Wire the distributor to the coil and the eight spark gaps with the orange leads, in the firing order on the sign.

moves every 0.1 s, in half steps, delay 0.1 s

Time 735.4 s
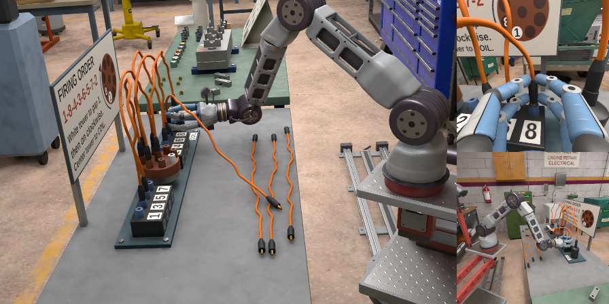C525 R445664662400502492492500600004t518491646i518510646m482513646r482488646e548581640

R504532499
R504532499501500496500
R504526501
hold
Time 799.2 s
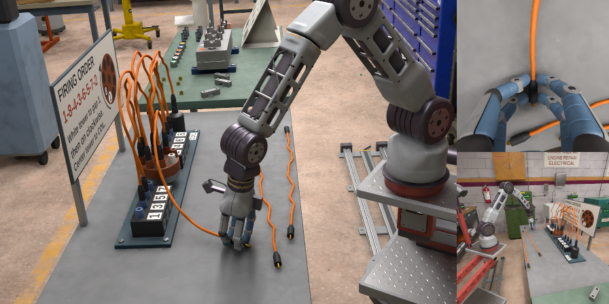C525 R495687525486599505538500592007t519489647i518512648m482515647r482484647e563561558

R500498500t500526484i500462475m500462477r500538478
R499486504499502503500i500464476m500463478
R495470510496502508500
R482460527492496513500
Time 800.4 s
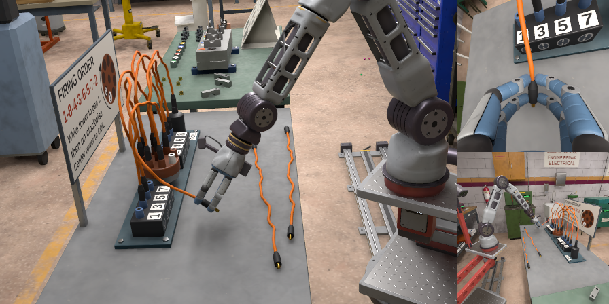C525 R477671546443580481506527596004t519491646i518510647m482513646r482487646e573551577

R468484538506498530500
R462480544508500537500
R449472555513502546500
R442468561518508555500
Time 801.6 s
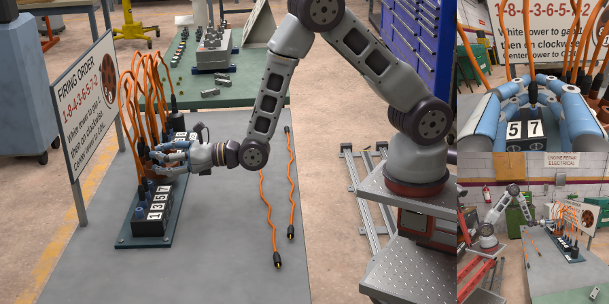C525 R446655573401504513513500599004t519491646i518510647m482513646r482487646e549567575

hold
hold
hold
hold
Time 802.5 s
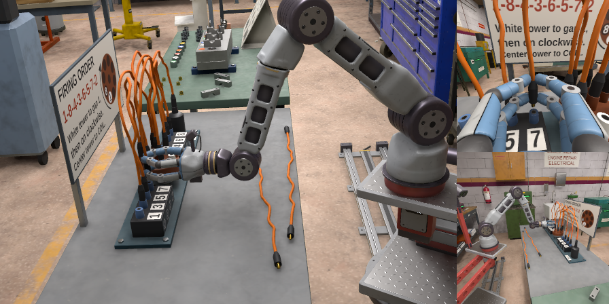C525 R441659573401501514513499599004t519491646i518510647m482513646r482487646e543573574

R500520500
R500522500
R500520500
R502528499
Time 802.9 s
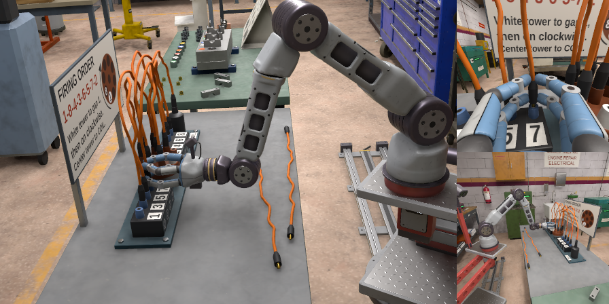C525 R441663573401501514514498599004t519491646i518510647m482513646r482487646e540576573

R502534499
R502532499
R502530499
hold
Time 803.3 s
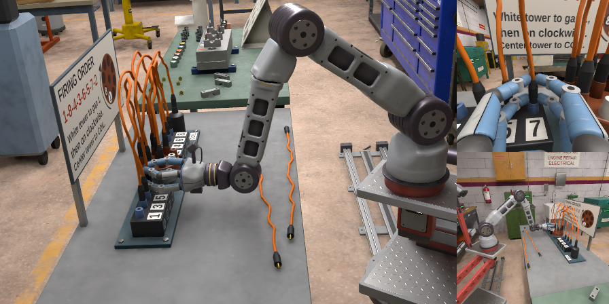C525 R441666573401499514514498599004t519491646i518511647m482513646r482487646e538579573

R502528499
R502526499
R502524499
R500514500
R499502498
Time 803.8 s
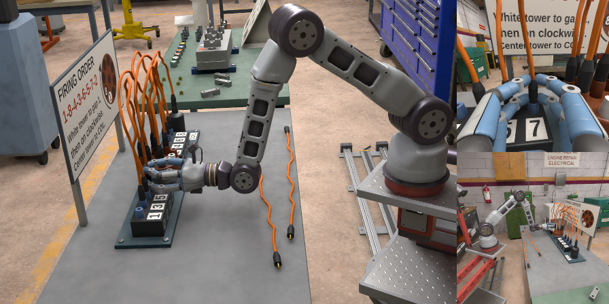C525 R441666573401499514514498599004t519491646i518511647m482513646r482487646e537579573

R499500498
R499498498
hold
hold
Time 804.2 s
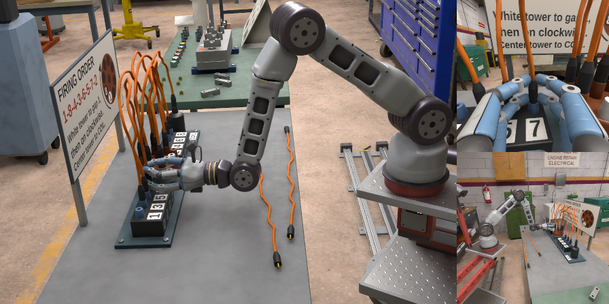C525 R441665573401501514514498599004t519491646i518511647m482513646r482487646e539578573

R498498501
R498496501
hold
R499496498
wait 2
R500498500t500522488i500467480m500467481r500532482
R500500500t500510494i500483490m500481491r500518492
Rt500495499i500502498m500500498r500500499
R504500499t500490501i500509500m500507501r500493501
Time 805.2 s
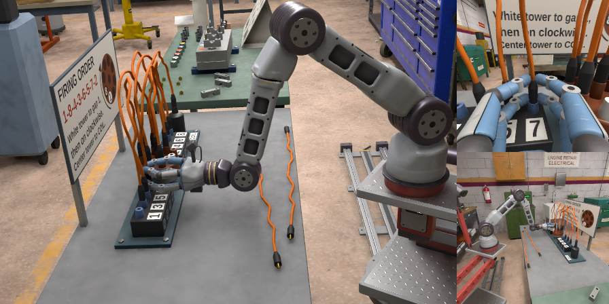C525 R441665573401501514514498599004t519490646i518511646m482513646r482487646e539578573

R515496495499500498500t500489501i500511501m500507501r500492501
R528490491503498495500m500507501r500492501
R541484478512494492500t500497500i500504500m500503500r500496500
R546480468523488488500m500501500r500499500
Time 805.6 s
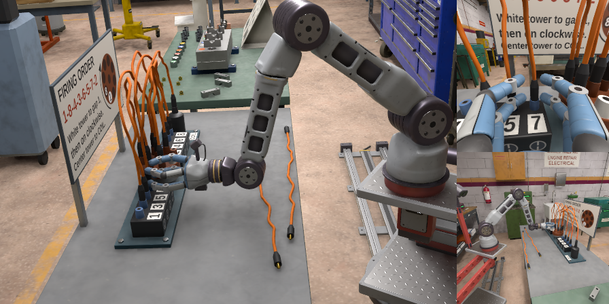C525 R445664572401503513512496599025t519479647i518521647m482521647r482479647e541576573

R546480460542484482500t500501500i500499500m500499500r500501500
R541486459558480477500
R534492457566476476500
R532494462568474477500
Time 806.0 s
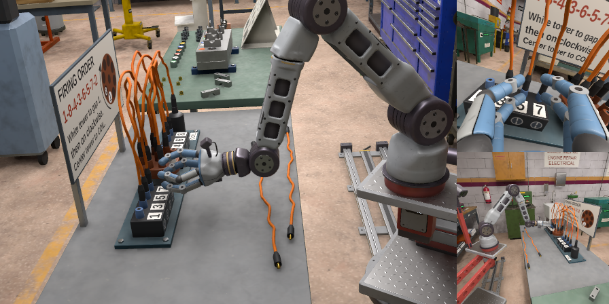C525 R454661563401514503498463593024t519480647i518520647m482520647r482479647e550567572

R530498465569472479500
R530498465568470482500
R530500463566466482500
R532500462566464482500
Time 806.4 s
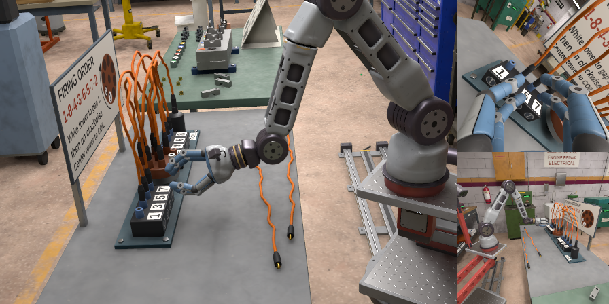C525 R460661556404528494475426562024t519480647i518520647m482520647r482480647e559560572

R532500462565462485500
R534502461563460487500
R535502461561458488500
R536502463561456488500
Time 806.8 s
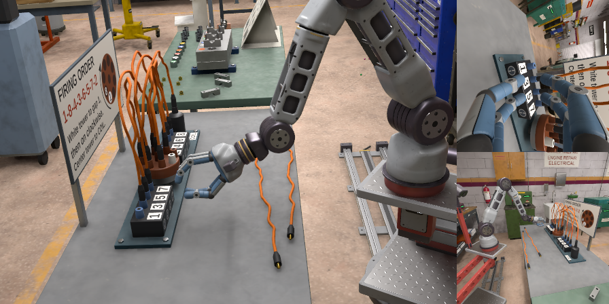C525 R468662547411542484456411513024t519480647i518520647m482520647r482480647e567554573

R536502463559454489500
R537504460558452489500
R537504460556450490500
R537504460556446492500
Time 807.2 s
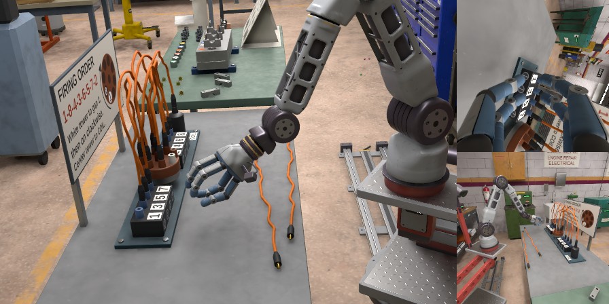C525 R476663539421556477454420461024t519480647i518520647m482520647r482480647e575550574

R537504460554444493500
R538502462552444491500
R537502465550444492500
R536502463548440492500
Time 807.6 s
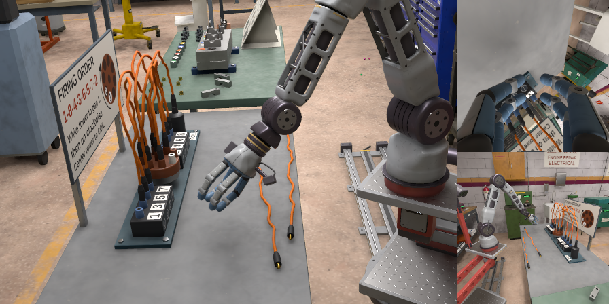C525 R484664531434570473475445420024t519480647i518520647m482520647r482480647e580548574

R536502463546438493500
R536502463544438492500
R537502465542438492500
R534502463540436493500
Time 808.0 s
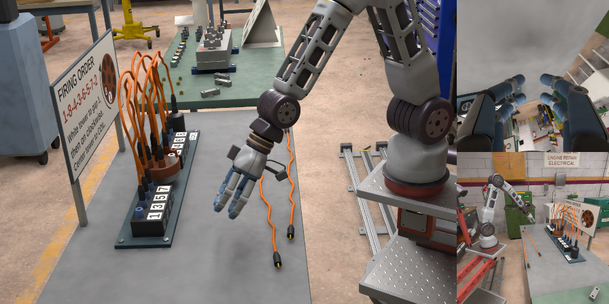C525 R492664524450582472513476404024t519480647i518520647m482520647r482480647e583547573

R535502465539434491500
R533502466539434489500
R532500468536432488500
R532500468534432487500
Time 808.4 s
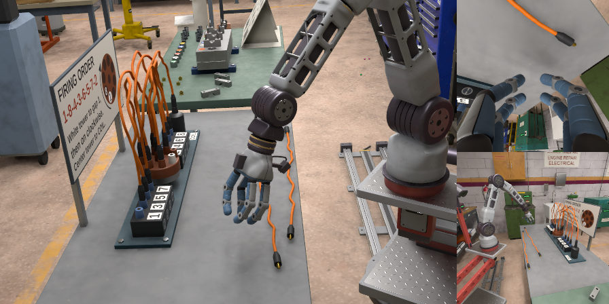C525 R500665517467592477556500417024t519480647i518520647m482520647r482480647e583548570

R534500468532430487500
R533502466529430486500
R536502463527430485500
R538502462526432483500
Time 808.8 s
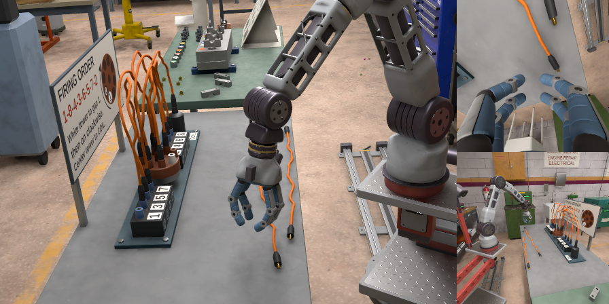C525 R507665511485598487589508455024t519480647i518520647m482520647r482480647e580550565

R539504464522440484500
R535506467516452486500
R529510473510470491500
R521516480504484494500
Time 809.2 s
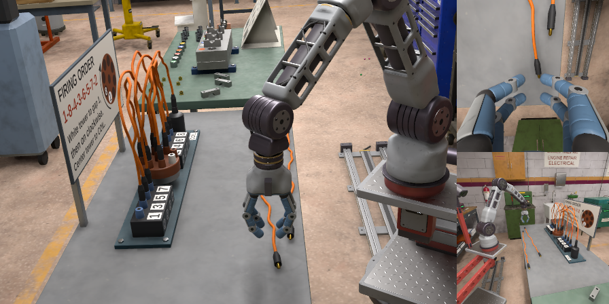C525 R516666504498600498600502494024t519480647i518520647m482520647r482480647e578553558

R511512490
hold
R500500500500500500500
hold
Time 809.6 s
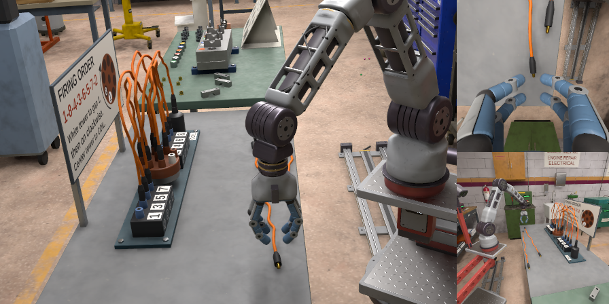C525 R518668502499600500600500499024t519480647i518520647m482520647r482480647e577555555

R501502502
R501518508500498500500
R500534519502496499500
R501552527502492499500
R501562529502492499500
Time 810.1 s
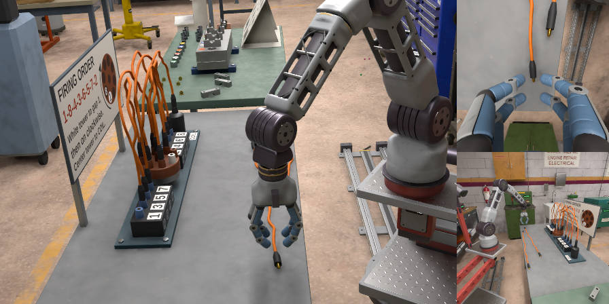C525 R518673505500600500600500501024t519480647i518520647m482520647r482480647e576555555

R501562523500494500500
R501552515500496500500
R500538506
R499526503
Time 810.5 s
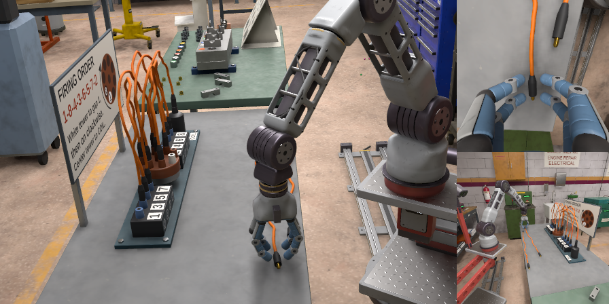C525 R518685509500600501600500505024t519480647i518520647m482520647r482480647e572558553

R500516500
R500510500
R500506500
hold
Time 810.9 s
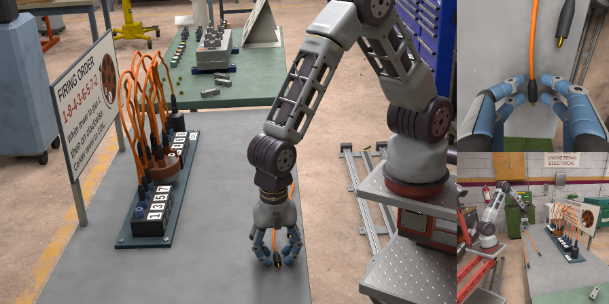C525 R518688509500600501600500505024t519480647i518520647m482520647r482480647e570560552

hold
Rt500503500i500496500m500496500r500504500
Rt500505500i500495500m500494500r500505500
Ri500495500r500505500
Rt500505500i500495500m500494500r500505500
Rt500505500i500495500m500494500r500505500
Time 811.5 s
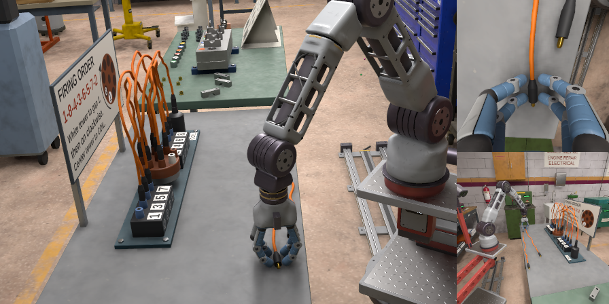C525 R518688509500600501600500505016t519484647i518516647m482516647r482484647e570560552

Rt500505500i500495500m500499500r500501500
Rt500505500i500494499
Rt500501500i500494500
Rt500506497i500491496m500489496r500510496
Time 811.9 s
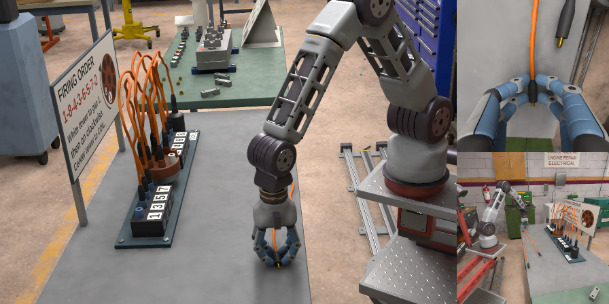C525 R518688509500600501600500505007t519489647i518512647m482515647r482485647e570560552

Rt500515492i500478488m500475488r500524489
Rt500524486i500467478m500464479r500536480
Rt500525485i500465477m500463477r500537478
R496494499501500502500t500525486
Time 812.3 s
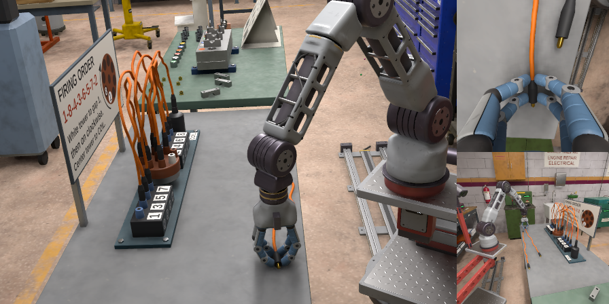C525 R518688509500600501600500505004t519490646i518510646m482513646r482486646e570560552

R491482497499500504500
R476478497503496509500
R458482501511488515500
R442486509522482522500
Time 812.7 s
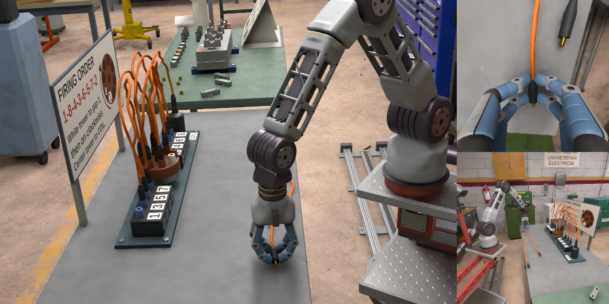C525 R516685509497600501600503506004t519490646i518510646m482513646r482487646e571559552

R432484516530476528500
R427482522536472532500
R424480525539472534500
R423476530539474535500
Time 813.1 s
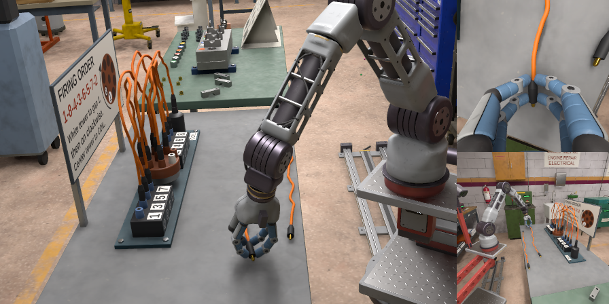C525 R502682512477596518595518524004t519490646i518510646m482513646r482487646e570562549

R423472534539474535500
R422470537539474534500
R420468539540476533500
R421466541540476533500
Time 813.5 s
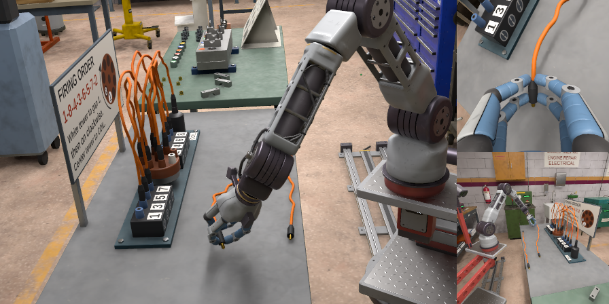C525 R485676519451580535583531547004t519490646i518510646m482513646r482487646e568564545

R425464540540474533500
R427462541540472531500
R430466542542472530500
R434466541544470530500
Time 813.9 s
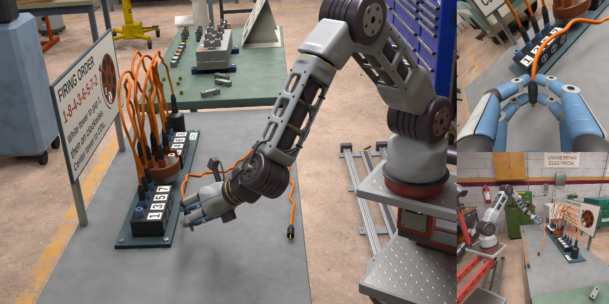C525 R468668527428555543565531569004t519490646i518510646m482513646r482487646e564568545

R439466537545470527500
R442466536545468527500
R446468533545466527500
R450472527540466525500
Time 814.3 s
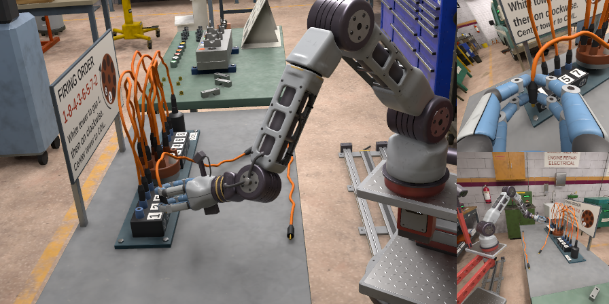C525 R454660535411525539543518588004t519490646i518510646m482513646r482487646e558571547

R456478521532470521500
R460488513523480518500
R463498508510490511500
R472504505504498505500
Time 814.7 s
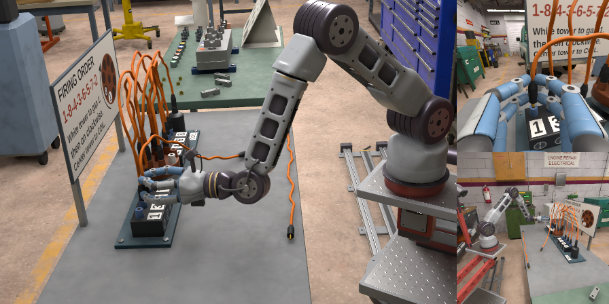C525 R444654539403503523523501597004t519490646i518510646m482513646r482487646e551574552

R486500503501500502500
hold
hold
hold
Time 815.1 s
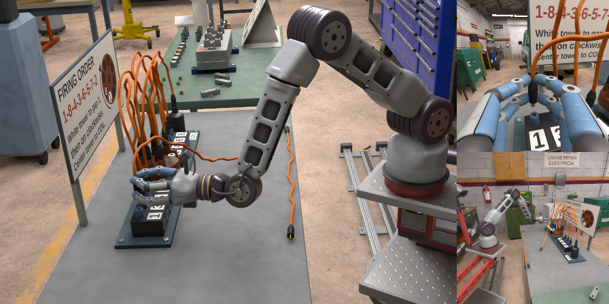C525 R441654540403501522522500597004t519490646i518510646m482513646r482487646e548576552

hold
hold
R497512503498500501500
R495524504497500499500
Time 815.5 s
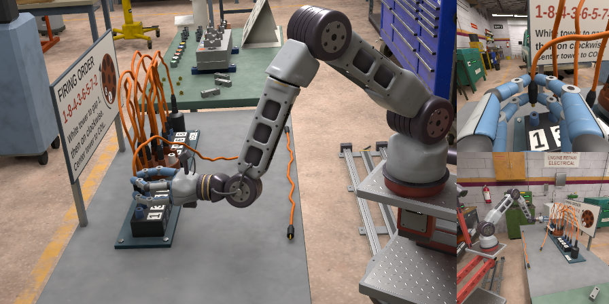C525 R441654540403501522522500597004t519490646i518510646m482513646r482487646e548576552

R493530504497500499500
R494524502497500499500
R496522501
R500520500
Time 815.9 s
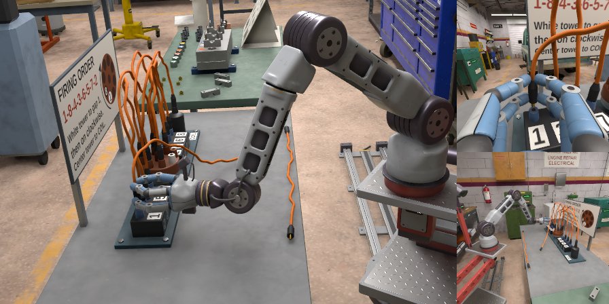C525 R440660541403502522522502597004t519490646i518510646m482513646r482487646e546580551

R500520500
R500520500
R502528499
R504536499
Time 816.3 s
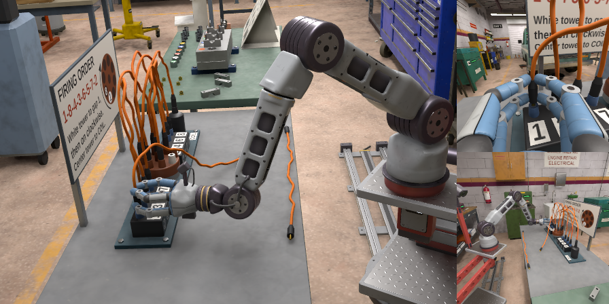C525 R439663541403501522522502597004t519490646i518510646m482513646r482487646e544582551

R504532499
R504532499
R502528499
hold
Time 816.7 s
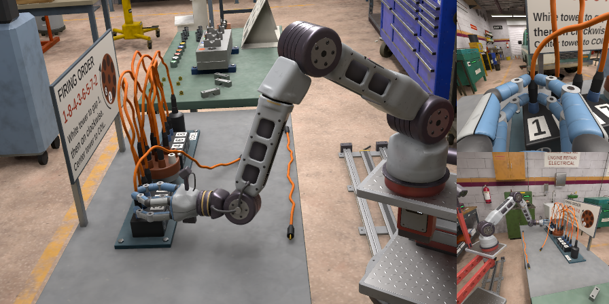C525 R439665541403500523523503597004t519490646i518510646m482513646r482487646e542584550

hold
R503524501
R502512499
R500502500
R500498500
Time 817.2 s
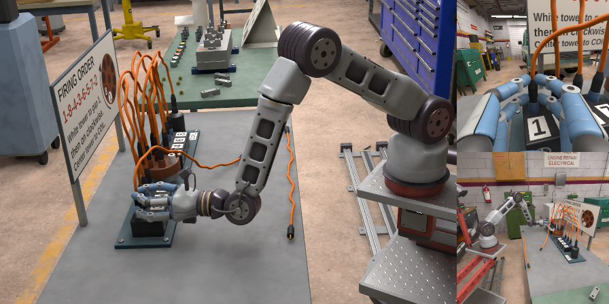C525 R439665540403500522522502597004t519490646i518510646m482513646r482487646e543584550

R500498500
R500498500
hold
hold
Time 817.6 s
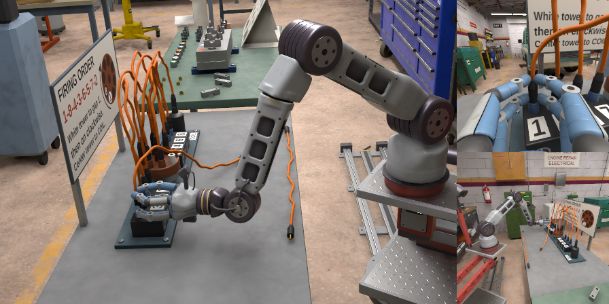C525 R439665541403502522522502597004t519490646i518510646m482513646r482487646e543583550

hold
R500496500
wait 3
R500498500498500501500t500522488i500469481m500466481r500533482
R502500499t500510494i500484491m500481491r500518491
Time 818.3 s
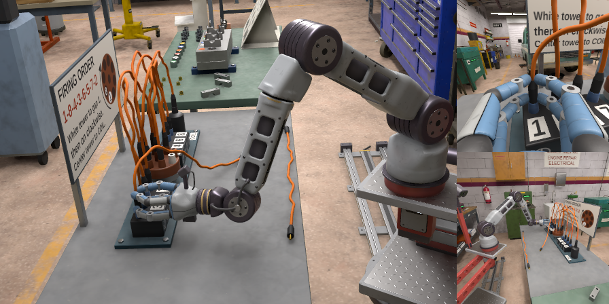C525 R439665541403502522522502597004t519490646i518510646m482513646r482487646e543583550

R502502499t500495500i500503499m500500499r500500499
R506500498t500490501i500510500m500507500r500493500
R516498499501498497500t500489501i500512501m500508500r500493500
R532494502501498496500m500507500r500493500
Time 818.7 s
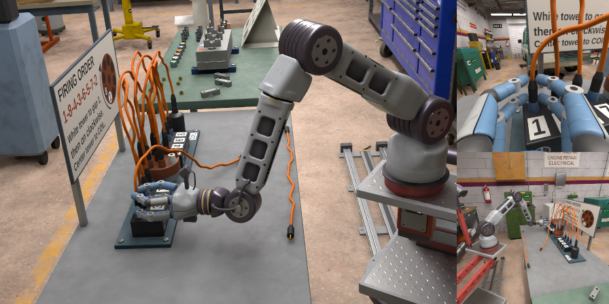C525 R440665540403502522522503597015t519484646i518515646m482516646r482484646e543583550

R551494513496502495500t500498500i500504500m500503500r500497500
R567494524487510498500
R574494539470522506500i500499500m500499500r500501500
R572494552454532515500
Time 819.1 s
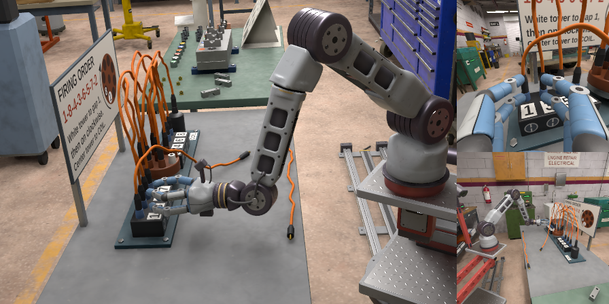C525 R451663544403505525526508596025t519479647i518521646m482521647r482479646e548577550

R564494555446540522500
R557494553444544529500
R549494551446546535500
R544496551449546536500
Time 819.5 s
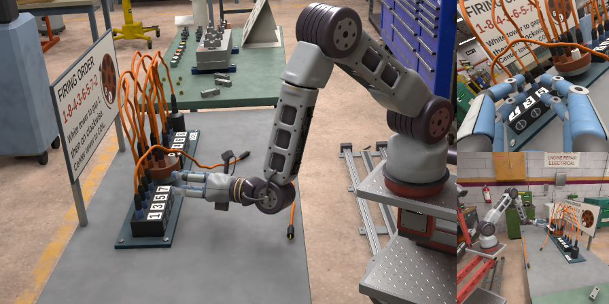C525 R465662556413504549545548576025t519480647i518520647m482520647r482480646e553574548

R542494551450546540500
R541492554452548541500
R540492556454550540500
R538492557457550542500
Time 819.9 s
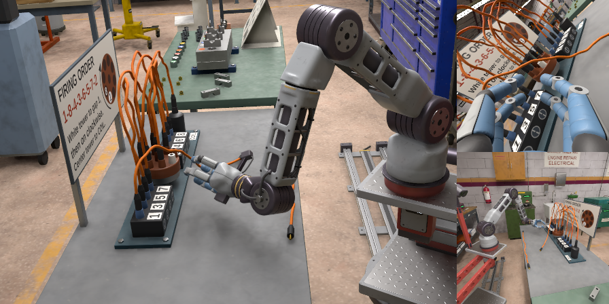C525 R474661568432505573545581537024t519480647i518520647m482520647r482480646e553575547

R538492559459552541500
R537492560461554540500
R535490562461554540500
R533490563463554540500
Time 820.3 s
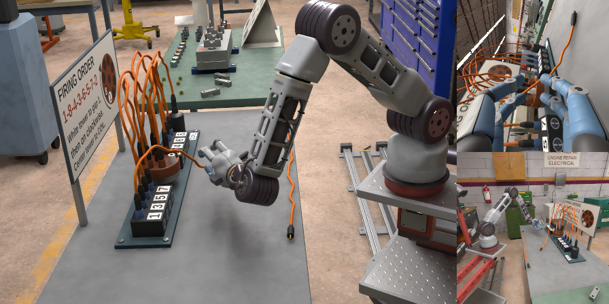C525 R483660580460514591525597497024t519480647i518520647m482520647r482480646e553573550

R533488561463556540500
R531490561464556537500
R529490562464558537500
R530492564464558537500
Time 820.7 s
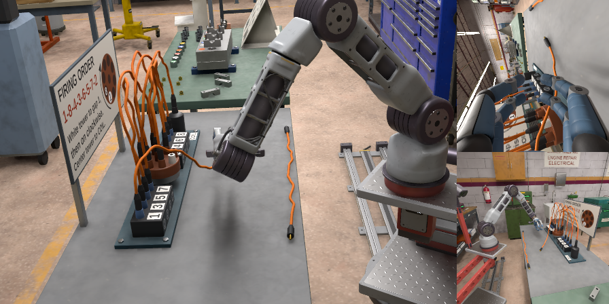C525 R490658594491532594490594467024t519480647i518520647m482520647r482480646e553568560

R529490562464558537500
R527490563463558535500
R525492561465560535500
R527492563465560535500
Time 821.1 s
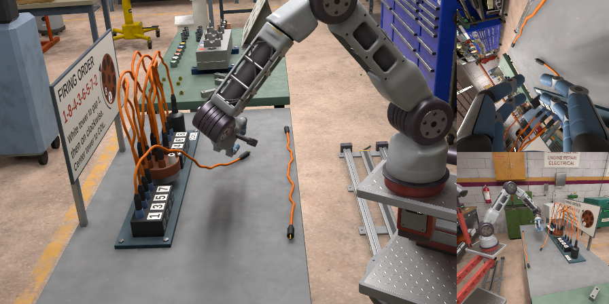C525 R497657606516557580451575457024t519480647i518520647m482520647r482480646e556562573

R526494561466560537500
R525494561466560537500
R524496559466560537500
R524494559468560536500
